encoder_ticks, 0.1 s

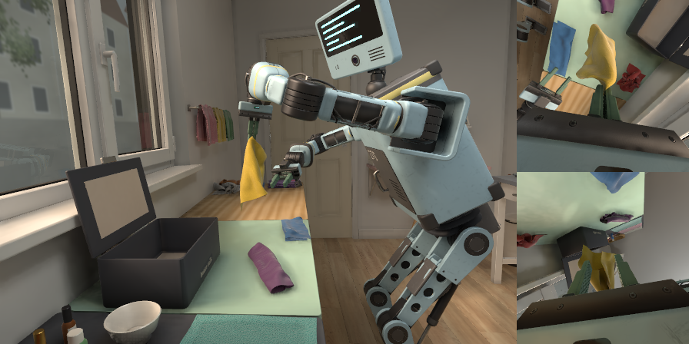R joints 95 50 -89 121 68 -14 8, 467 -24 176, 30 89 -35, -93 35 9, 43. L joints 129 21 -76 86 92 -102 -8, 548 76 358, 18 -4 -98, 95 28 17, 3. Torso joints 410. Base. Camera 396 1146 389, 12 -98 -14, -99 -12 -5
3124,2619,1031,3422,2820,1888,2134,43,3515,2282,1179,3022,3093,883,1954,3,410,0,0,2048

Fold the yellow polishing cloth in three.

3125,2603,1041,3380,3090,1896,1878,43,3521,2280,1182,3016,3096,877,1952,3,409,0,0,2048
